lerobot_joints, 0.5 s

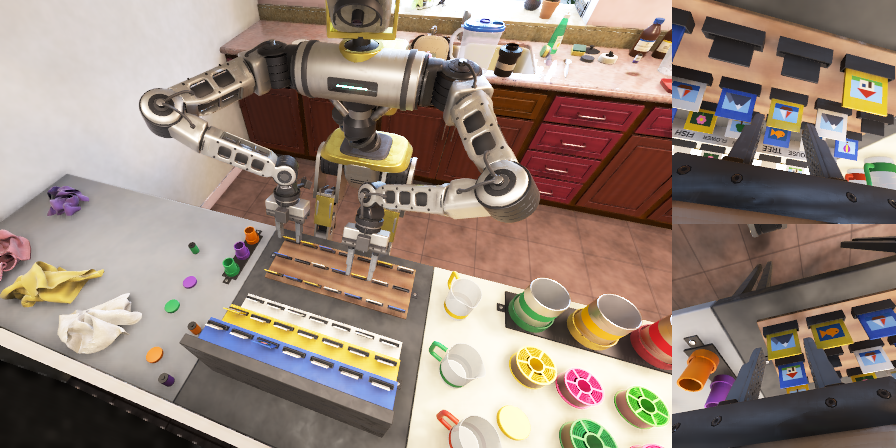R joints 89 33 -129 131 -133 67 -68, 303 -127 26, 23 0 -97, 0 100 0, 46. L joints 83 26 -127 127 26 -78 121, 362 99 27, 55 0 -84, 0 100 0, 46. Torso joints 393. Base. Camera 768 196 714, -60 -23 -76, -32 95 -3
{"right_j1.pos": 89.1, "right_j2.pos": 33.4, "right_j3.pos": -128.7, "right_j4.pos": 131.5, "right_j5.pos": -132.6, "right_j6.pos": 66.5, "right_j7.pos": -68.3, "right_grip.pos": 42, "left_j1.pos": 82.9, "left_j2.pos": 26.4, "left_j3.pos": -127.4, "left_j4.pos": 126.6, "left_j5.pos": 26.3, "left_j6.pos": -78.1, "left_j7.pos": 121.0, "left_grip.pos": 42, "t1.pos": 393.1, "forward.pos": 0.0, "left.pos": 0.0, "turn_left.pos": 0.0}

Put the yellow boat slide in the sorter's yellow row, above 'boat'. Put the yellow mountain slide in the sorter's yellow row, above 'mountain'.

{"right_j1.pos": 86.3, "right_j2.pos": 33.8, "right_j3.pos": -128.0, "right_j4.pos": 129.9, "right_j5.pos": -134.3, "right_j6.pos": 66.8, "right_j7.pos": -69.2, "right_grip.pos": 42, "left_j1.pos": 81.1, "left_j2.pos": 26.0, "left_j3.pos": -128.2, "left_j4.pos": 124.4, "left_j5.pos": 24.6, "left_j6.pos": -77.0, "left_j7.pos": 121.2, "left_grip.pos": 42, "t1.pos": 393.3, "forward.pos": -0.2, "left.pos": 0.0, "turn_left.pos": 0.0}
